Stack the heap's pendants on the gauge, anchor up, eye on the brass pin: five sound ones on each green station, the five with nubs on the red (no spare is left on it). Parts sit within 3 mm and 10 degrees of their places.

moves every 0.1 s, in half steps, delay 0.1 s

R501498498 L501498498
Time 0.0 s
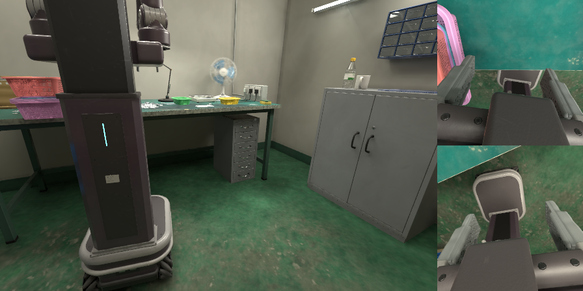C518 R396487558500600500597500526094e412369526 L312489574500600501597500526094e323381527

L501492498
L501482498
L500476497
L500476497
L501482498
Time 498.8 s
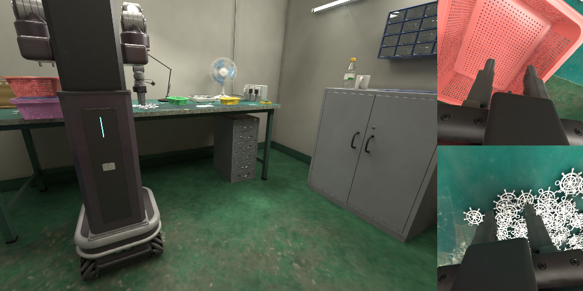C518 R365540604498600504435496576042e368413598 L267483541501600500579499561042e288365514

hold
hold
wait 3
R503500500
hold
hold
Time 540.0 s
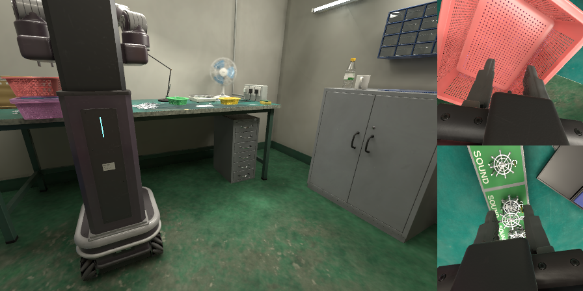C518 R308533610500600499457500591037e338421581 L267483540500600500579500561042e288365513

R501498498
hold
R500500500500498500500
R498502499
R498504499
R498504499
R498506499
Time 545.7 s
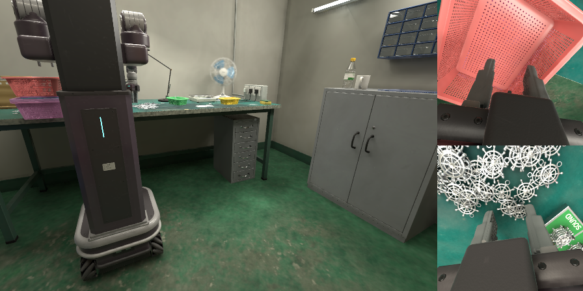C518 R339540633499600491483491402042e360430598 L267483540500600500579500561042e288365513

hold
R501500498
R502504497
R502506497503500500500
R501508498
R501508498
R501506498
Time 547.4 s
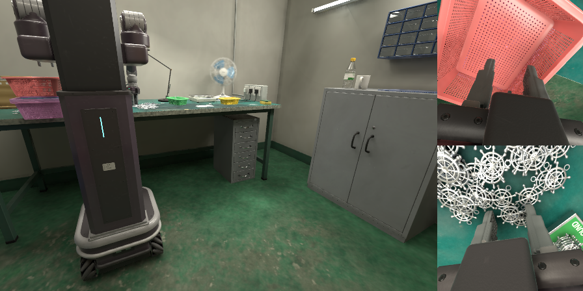C518 R340545633499600493483493402042e359434598 L267483540500600500579500561042e288365513

hold
hold
hold
R501498498500500500490
hold
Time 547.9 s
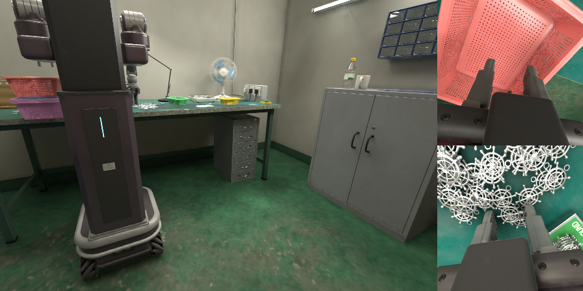C518 R340545633499600492483492402042e359433598 L267483540500600500579500561042e288365513

hold
hold
R500498497500500500495
R500494497
R501486498
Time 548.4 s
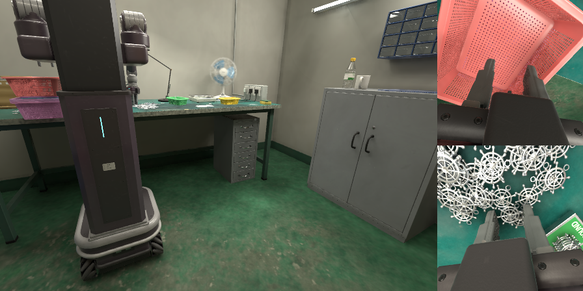C518 R340545633499600492483492402036e359433598 L267483540500600500579500561042e288365513

R501474498
R500460500
R501452498
R501450498
R501460498
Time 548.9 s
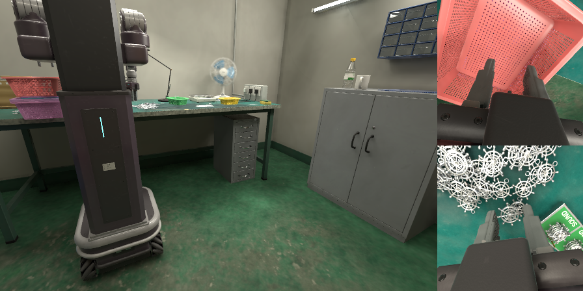C518 R340536633499600493483493402036e360426598 L267483540500600500579500561042e288365513

R501474498
R500486500
hold
hold
hold
R496498495500486500500
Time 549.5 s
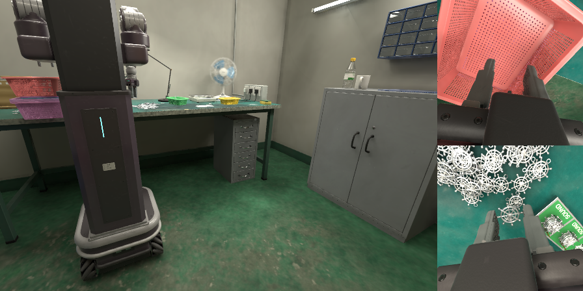C518 R339531633499600492483492402036e360421597 L267483540500600500579500561042e288365513

R490498490500468503500
R480498483501442506500
R474498475502420507500
R468498473502410507500
R466498472502408507500
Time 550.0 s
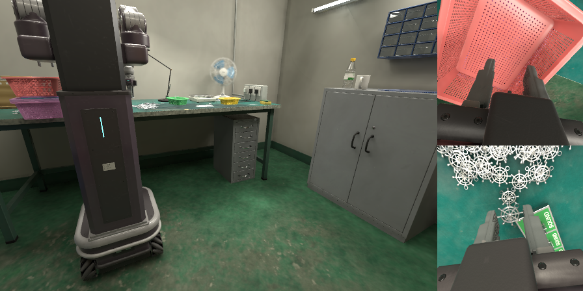C518 R335531630500600493524493403036e357420595 L267483540500600500579500561042e288365513

R468498473502406507500
R468498473504406505500
R468500473502406504500
R468500473502406504500
R469498471502406504500
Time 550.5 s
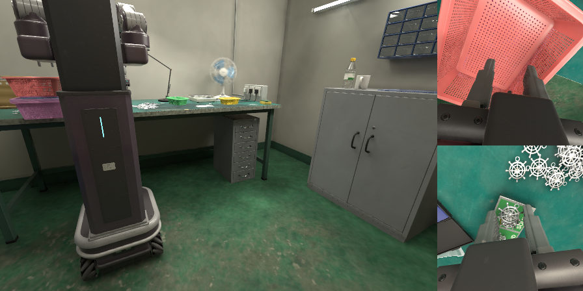C518 R326531623500600496590498457036e350419590 L267483540500600500579500561042e288365513

R469498471502406504500
R468498473502406504500
R468498473500406503500
R468498473500406503500
R469500474502408501500
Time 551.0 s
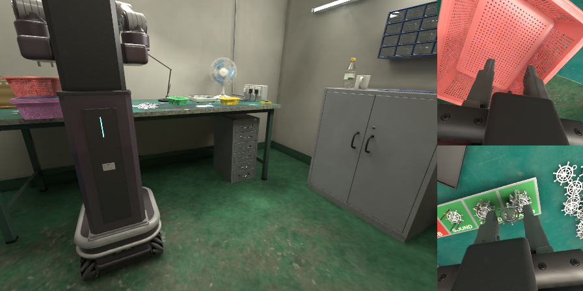C518 R317531615500600498590501543036e344418585 L267483540500600500579500561042e288365513

R473500477502416501500
R476500479502428501500
R485502486502448501500
R495506494502468501500
hold
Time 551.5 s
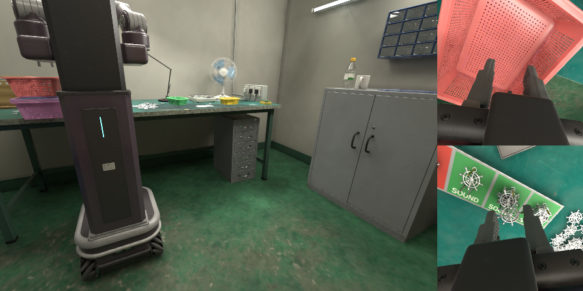C518 R310532610501600500541500591036e340419581 L267483540500600500579500561042e288365513

R501500498500496500500
hold
hold
hold
R502500501
R499504502500498500500
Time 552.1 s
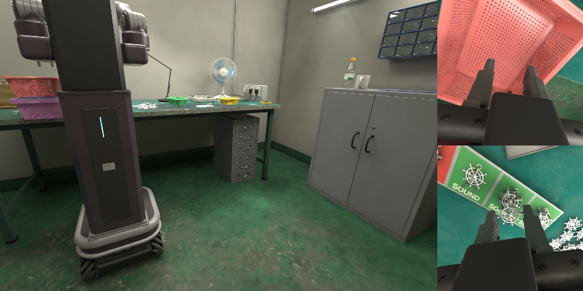C518 R310533609501600500534500594036e339419581 L267483540500600500579500561042e288365513

R498506503
R499506502
R499506502
R500506500
R501508498
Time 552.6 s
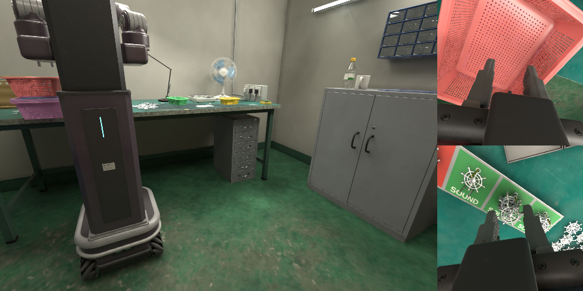C518 R309534610501600500534500594036e339422581 L267483540500600500579500561042e288365513

R501508498
R501506498
R501506498
R503506500
R503504500
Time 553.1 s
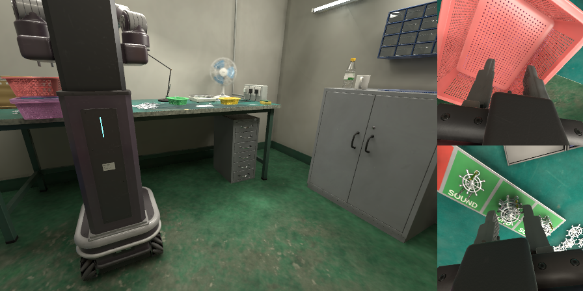C518 R309537610501600500534500594036e339424581 L267483540500600500579500561042e288365513

R501502498
R501502498
hold
hold
hold
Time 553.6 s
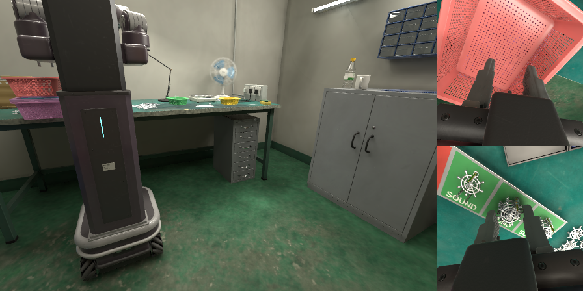C518 R309538610501600500534500594036e338425581 L267483540500600500579500561042e288365513

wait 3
R504498498
hold
hold
R503498500500500500510
R503498500500500500505
hold
R501498498
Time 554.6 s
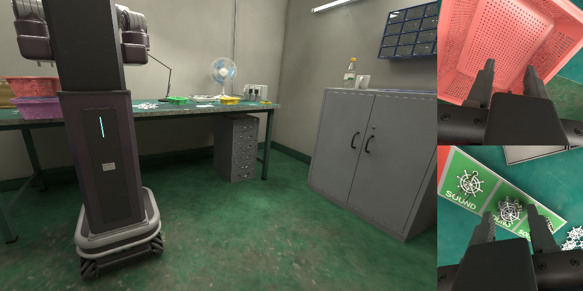C518 R309538610500600500533500594042e339425581 L267483540500600500579500561042e288365513

R501496498
R501486498
R501474498
R501468498
R504470501500502500500
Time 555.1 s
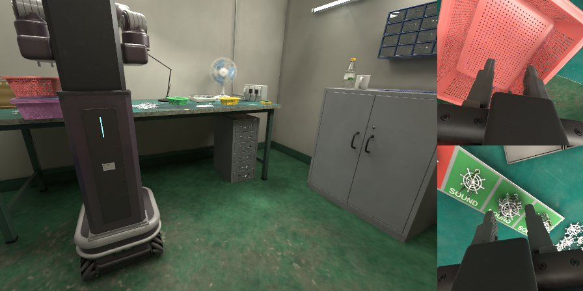C518 R309534610500600500534500594041e339422581 L267483540500600500579500561042e288365513

R514474508500510500500
R532482517498522499500
R568490539495548496500
R601496559494572495500
R616500568495584494500
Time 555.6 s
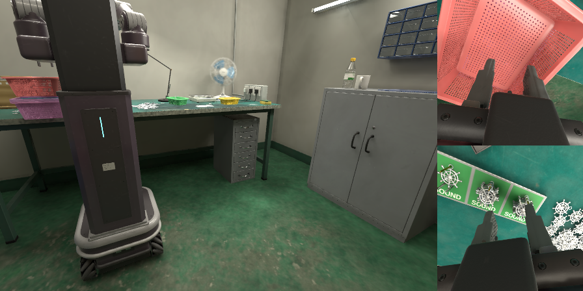C518 R319530617502600498557501582041e344417584 L266483540500600500579500561042e288365513

R621500569497586490500
R621500569497586488500
R615502567497584488500
R601514559500576487500
R584526548500566487500
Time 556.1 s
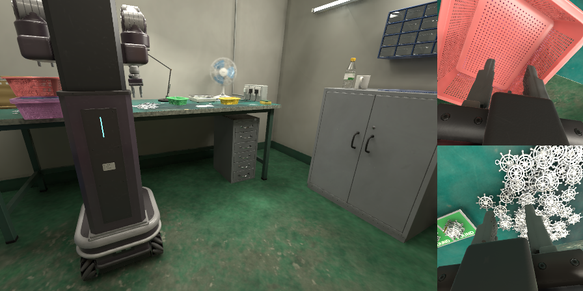C518 R350531636506599490598496517041e363420598 L267483540500600500579500561042e288365513

R555530529500548490500
R531526516502528494500
R514514505502512497500
hold
R498498499
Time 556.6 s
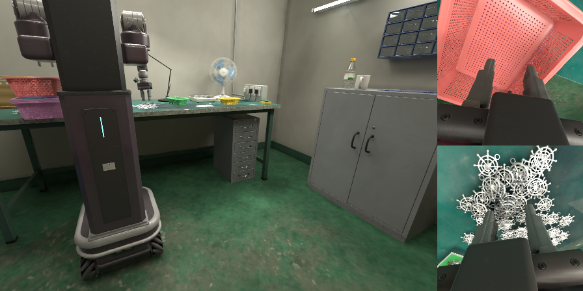C518 R361537642508599488599490486041e371430603 L267483540500600500579500561042e288365513

hold
hold
hold
R498498499
hold
hold
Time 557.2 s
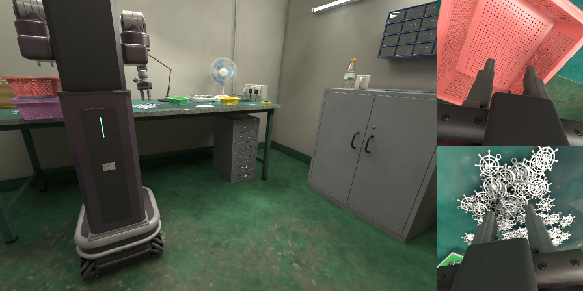C518 R360537642508599489599490486041e370430602 L267483540500600500579500561042e288365513

hold
R500500500504502501497
R500504497509504502500
R500508497510504503500
R501510496
R501508498
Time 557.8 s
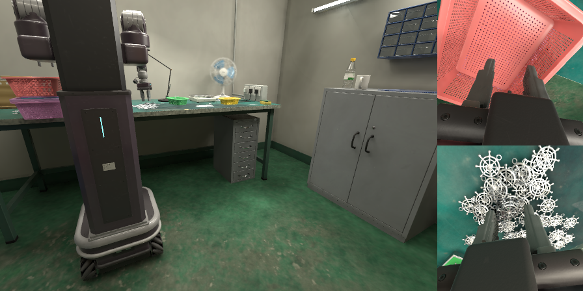C518 R360538642507600493598492484038e370429602 L267483540500600500579500561042e288365513

R501510498
R501508498
R500506497
R500504497
R501502498
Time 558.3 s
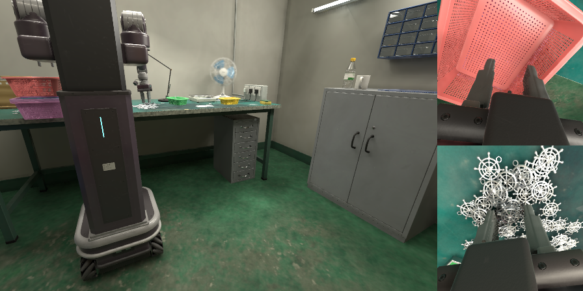C518 R360541642507600494598492483038e370431602 L267483540500600500579500561042e288365513

R501500498
hold
hold
R501498498502500501491
hold
hold
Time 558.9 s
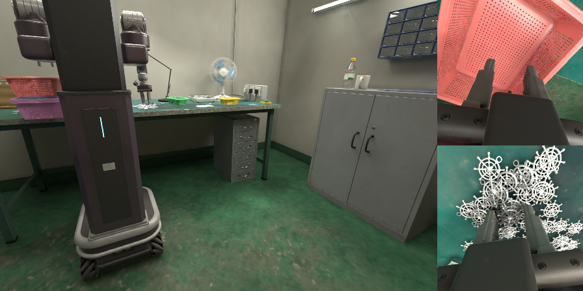C518 R360541642506600494598493483037e370431602 L267483540500600500579500561042e288365513

hold
hold
R500494500500500500494
R500486500
R500474497
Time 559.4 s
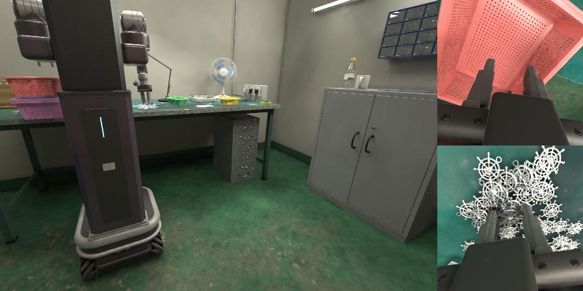C518 R360541642506600494598493483035e370431602 L267483540500600500579500561042e288365513

R501468496
R501462498
R500464500
R501474498
R501484498
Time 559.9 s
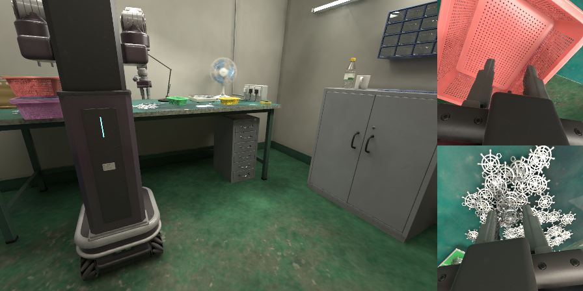C518 R360533642506600495598493483035e371423601 L267483540500600500579500561042e288365513

hold
hold
hold
R496476495 L507492518510504507508
R493448492503496502500 L511482541524508515500
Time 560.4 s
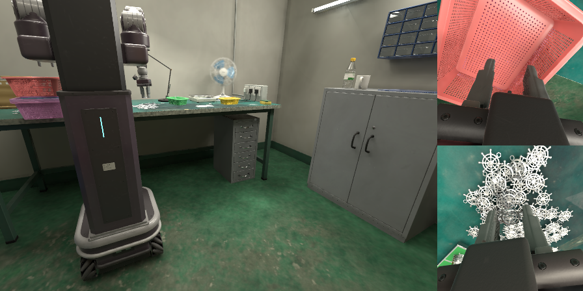C518 R360531642506600494598493483035e371422601 L267483540500600500579500561042e288365513

R486404489516480509500 L518470576545516527500
R475372483531464516500 L517460603562522537500
R459376471542464517500 L511458611565514530500
R447400460547470518500 L508464612562504514500
R442418464548472519500e493414430 L507470603557500501500e498514516
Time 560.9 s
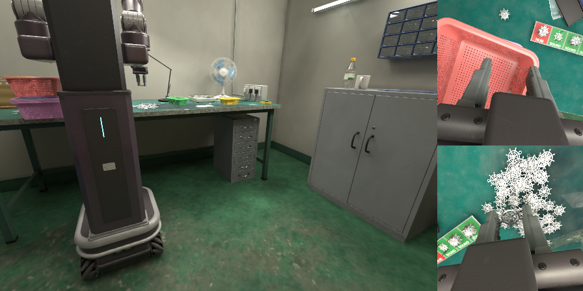C518 R354507638495599516600504503035e371395589 L269475562479589540586498550050e297362509

R438434473547472521500 L506476572549494485500e487520518
R435444480545472524500 L512480544543490470500e476514515
R429448481543472525500 L515482529539488462500e472512517
R425446496543458533500 L524480518537492448500e463514512
R414442508543440543500e509506504 L540476507536498429500e449516514
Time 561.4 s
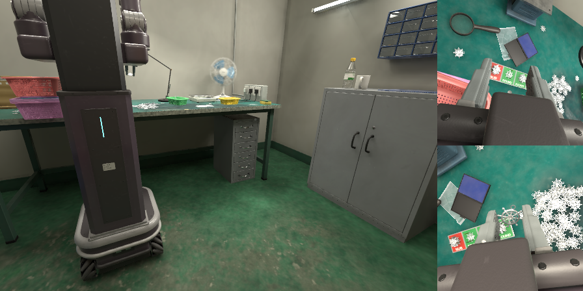C518 R338489631469580551593516533035e370380575 L272469580486567573579463549050e293367514

R420442482534428551500e531526539 L552474504532506419500e464508511
R442446444522420554500e524516528 L556476505526518417500e428534526
R458448406514416551500e543532545 L556474512523534420500e445524526
R467448382511414548500e524520531 L553472520521546426500e416566554
R468448383516414545500e511542541 L554478521520558437500e441544545
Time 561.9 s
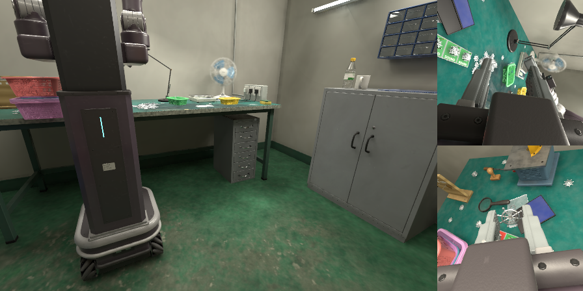C518 R320474621414542529544530585035e377385582 L284462583533539586537411527050e278374518

R465448398525416547500e503526530 L555480519518566446500e442584576
R466454416529424545500e477550530 L561488516515566456500
R470456434530436540500e465540526 L562492514514558468500
R476468452524454531500 L554494511510542483500
R484476468516472522500 L543496510506524495500
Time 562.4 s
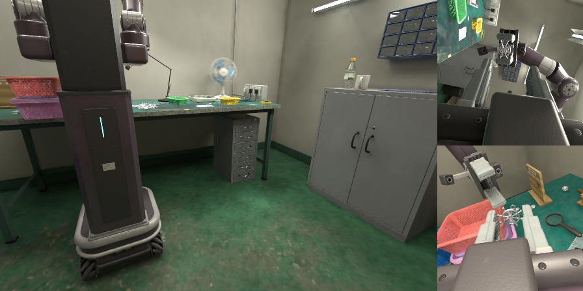C518 R311461596406506468468511594035e375395589 L300458589584503554501400503050e267393536

R493486482509486512500 L526498505504510501500
R499494492
L501498498
hold
hold
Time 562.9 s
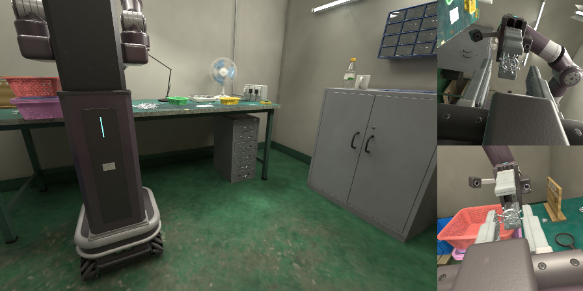C518 R308458592410500456456500590035e372397589 L306458591590500544500400500050e270396541

hold
hold
R502500497
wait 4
R501498498 L504500501
L508500503
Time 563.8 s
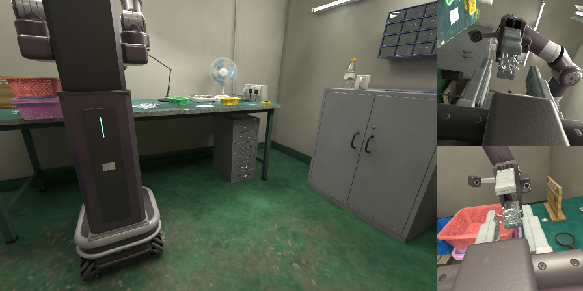C518 R308458592410500456456500590035e372397589 L306458591590500545500400500050e270396541

L510500503
L510500503
L510498503
L510498503
L512498501
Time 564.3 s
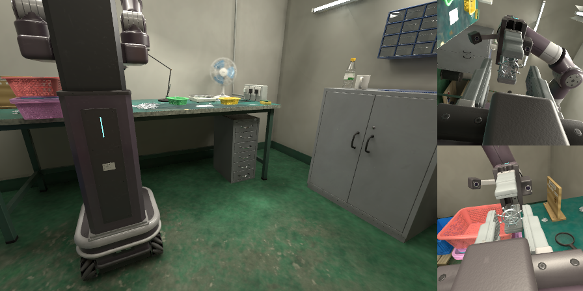C518 R308458592410500456456500590035e372397589 L308458592590500544500400500050e271396542

L509498502
L504498501
L503498500
hold
hold
hold
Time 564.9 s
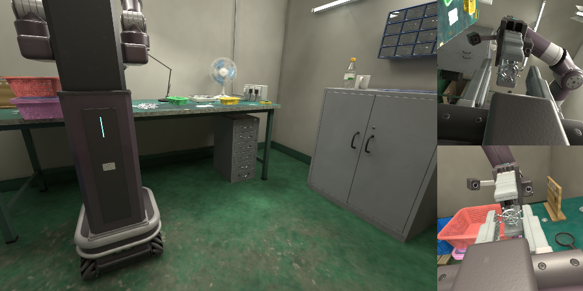C518 R308458592410500456456500590035e372397589 L309458593590500545500400500050e272396543

L502500497500500500480
hold
L501498498
hold
hold
L501498498500500500494
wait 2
R501498498500500500516
hold
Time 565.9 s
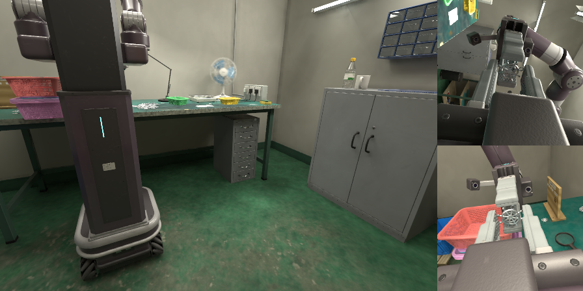C518 R308458592410500456456500590035e372397589 L310458593590500544500400500035e272396543

hold
hold
R510498503499504502500 L491502496497496500500
R529498515496510499500 L476508492494490498500
R547508533487528488500 L470522500482476501500
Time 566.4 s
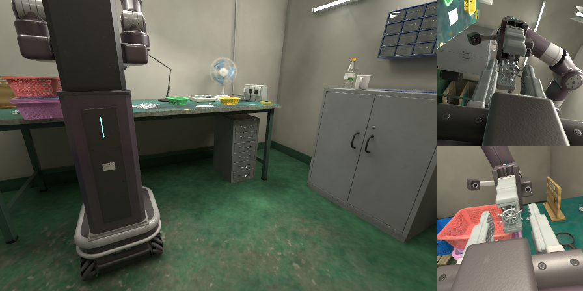C518 R309458593410500457457501590051e372397590 L309459593589500546500400501035e272396542

R564526558475554471500 L474544518461456508500
R568542589472574464500 L475558536448440516500
R558550622479580461500 L472558547449430524500
R546554648489582459500 L467556550455428533500
R538554659496584459500 L469554547459432544500
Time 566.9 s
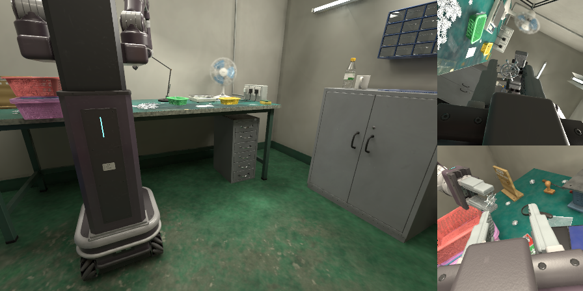C518 R324466613402519504509523597051e385391588 L301470600561527574500406534035e276389539

R535554639498582456500 L477554530457440550500
R538556599494578448500 L486554505450448550500
R551560539481572443500 L497556480439462541500
R576562472465562441500 L504560468429476524500
R596562430451550445500 L506566472423486509500
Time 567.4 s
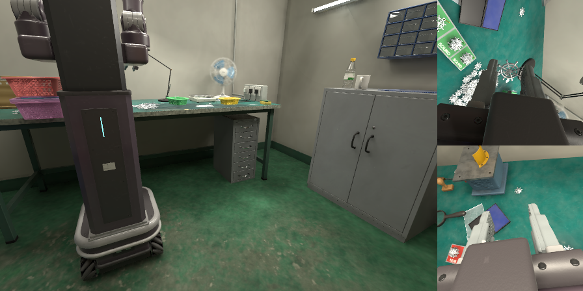C518 R335482644444557560577509564051e376386582 L295486606502573568508432573035e299380539

R610566411437538454500 L504576488420492497500
R603564420437528467500 L504572501430494492500
R566548460456516479500 L503554502459496494500
R536532489473508489500 L501536498483496500500
R526524499480506493500 L499528494493496500500
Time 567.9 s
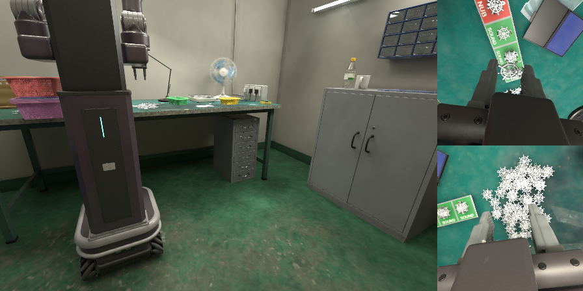C518 R359499627487593534594500535051e376382579 L297504604498599514501486599035e302392552

R523526500482506494500 L499526494494496498500
R520528500482506497500 L498528499494496498500
R518528499484506495500 L499530502493498500500
R520528500484506495500 L499530502493498500500
R521528499484506495500 L500528500493496500500
